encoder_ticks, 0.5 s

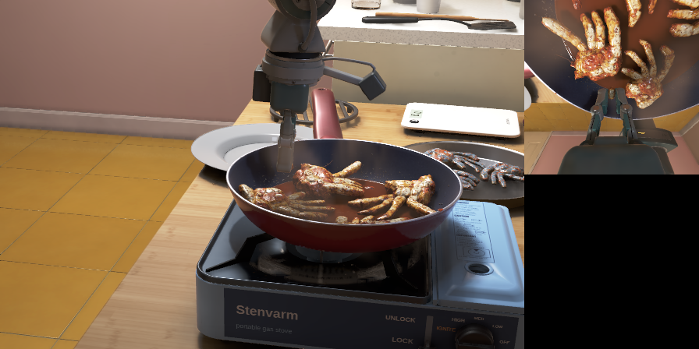R joints -32 37 86 2 61 19, 492 303 158, -6 0 -100, 20 -98 -1, 10. Camera 741 -532 477, -29 88 -36, 95 32 1
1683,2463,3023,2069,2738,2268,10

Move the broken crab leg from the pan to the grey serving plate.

1684,2443,3005,2068,2778,2269,7
